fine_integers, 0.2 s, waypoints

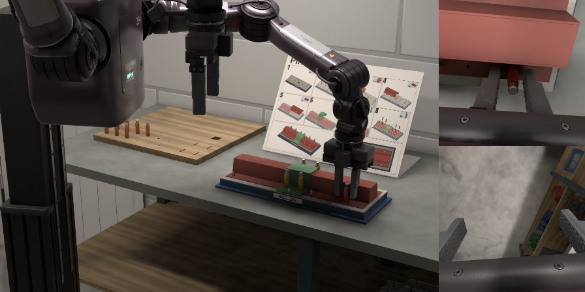R 350 -273 401, 0 0 -100, 0 100 0, 110. L 599 164 57, 0 0 -100, 92 -39 0, 27. Base. Camera 593 -1474 746, -17 93 -33, 98 18 -1
34953,-27344,40083,-1,-31397,-25,11000,59922,16389,5731,-26193,-17252,19,2681,0,0,0

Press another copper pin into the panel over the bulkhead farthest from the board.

34967,-27339,40074,0,-31407,-19,11000,59847,16493,8841,-26207,-17290,-8,2681,7,-12,-1
